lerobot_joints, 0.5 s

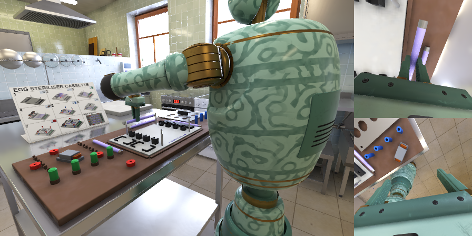R joints 145 54 -126 119 -95 100 -156, 396 -262 241, 0 0 -100, 0 -100 0, 110. L joints 83 38 -75 77 115 -114 2, 569 257 80, 1 0 -100, 96 28 1, 15. Torso joints 338. Base. Camera -312 564 323, 81 -52 -26, -55 -84 -3
{"right_j1.pos": 145.3, "right_j2.pos": 54.4, "right_j3.pos": -125.7, "right_j4.pos": 119.4, "right_j5.pos": -94.9, "right_j6.pos": 100.0, "right_j7.pos": -155.9, "right_grip.pos": 100, "left_j1.pos": 83.0, "left_j2.pos": 37.7, "left_j3.pos": -74.9, "left_j4.pos": 77.3, "left_j5.pos": 115.2, "left_j6.pos": -114.4, "left_j7.pos": 1.8, "left_grip.pos": 13, "t1.pos": 337.8, "forward.pos": 0.0, "left.pos": 0.0, "turn_left.pos": 0.0}

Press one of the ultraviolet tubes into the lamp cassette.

{"right_j1.pos": 145.3, "right_j2.pos": 54.4, "right_j3.pos": -125.7, "right_j4.pos": 119.4, "right_j5.pos": -94.9, "right_j6.pos": 100.0, "right_j7.pos": -156.0, "right_grip.pos": 100, "left_j1.pos": 89.1, "left_j2.pos": 48.0, "left_j3.pos": -78.6, "left_j4.pos": 99.4, "left_j5.pos": 126.3, "left_j6.pos": -118.8, "left_j7.pos": 20.1, "left_grip.pos": 0, "t1.pos": 337.8, "forward.pos": 0.0, "left.pos": 0.0, "turn_left.pos": 0.0}
